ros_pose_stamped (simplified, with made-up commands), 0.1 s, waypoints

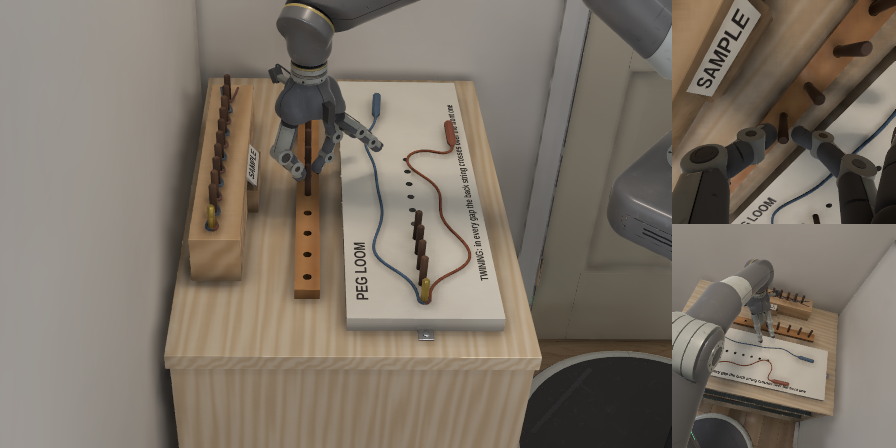R 606 381 881, 0 0 -100, -23 -97 0, 15, tips 0 -20 176, 30 121 160, 0 18 178, -30 124 157. Base. Camera -327 1425 1862, 50 -60 -62, -76 -65 2
pose: {position: {x: 0.6058, y: 0.3806, z: 0.8805}, orientation: {x: 0.993, y: -0.114, z: 0.000, w: 0.001}}
gripper: {position: 0.0146}
thumb: {thumb_x: 0.0000, thumb_y: -0.0196, thumb_z: 0.1756}
index: {index_x: 0.0303, index_y: 0.1211, index_z: 0.1603}
middle: {middle_x: 0.0000, middle_y: 0.0183, middle_z: 0.1777}
ring: {ring_x: -0.0303, ring_y: 0.1243, ring_z: 0.1572}
base: {forward: 0.0000, left: 0.0000, turn_left: 0.000}

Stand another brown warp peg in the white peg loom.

pose: {position: {x: 0.6061, y: 0.3804, z: 0.8809}, orientation: {x: 0.993, y: -0.115, z: 0.001, w: 0.003}}
gripper: {position: 0.0077}
thumb: {thumb_x: 0.0000, thumb_y: -0.0156, thumb_z: 0.1756}
index: {index_x: 0.0303, index_y: 0.1246, index_z: 0.1567}
middle: {middle_x: 0.0000, middle_y: 0.0144, middle_z: 0.1777}
ring: {ring_x: -0.0303, ring_y: 0.1243, ring_z: 0.1576}
base: {forward: 0.0000, left: 0.0000, turn_left: 0.001}
